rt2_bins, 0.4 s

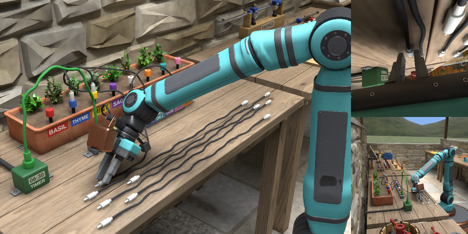R 532 381 821, -5 70 -71, -100 -6 0, 19. Camera -297 969 1527, 61 -65 -46, -72 -69 1

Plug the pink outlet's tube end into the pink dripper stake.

0 128 128 125 128 128 128 211
